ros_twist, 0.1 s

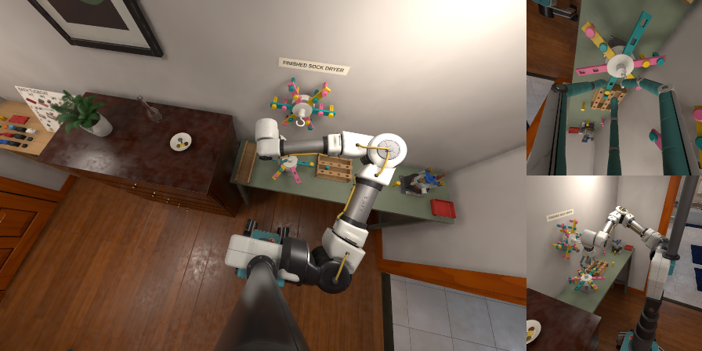R 494 -23 1058, 22 -34 -92, 96 -8 26, 34, tips 0 -23 200, 21 12 199, -20 12 199. Base. Camera 63 8 1853, 35 8 -93, 21 -98 0

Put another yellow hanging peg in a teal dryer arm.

twist: {linear: {x: 0.026, y: -0.261, z: -0.066}, angular: {x: -0.23, y: -0.11, z: -0.48}}
gripper: {position: 0.035}
thumb: {thumb_x: 0.000, thumb_y: 0.000, thumb_z: 0.000}
index: {index_x: 0.000, index_y: 0.000, index_z: 0.000}
middle: {middle_x: 0.000, middle_y: 0.000, middle_z: 0.000}
cmd_vel: {linear: {x: 0.000, y: 0.000}, angular: {z: 0.00}}
